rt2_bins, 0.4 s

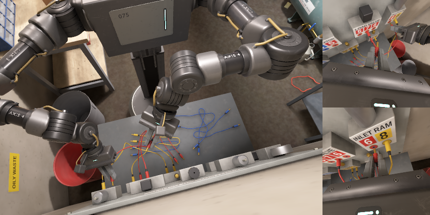R 608 -251 335, 70 15 -70, 0 -98 -21, 10. L 539 -73 450, 45 -47 -76, -64 -76 9, 10. Base. Camera 649 -33 1078, -33 4 -94, 22 97 -4

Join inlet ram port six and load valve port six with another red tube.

0 139 128 128 127 127 128 255 128 128 128 128 128 128 255 128 128 128
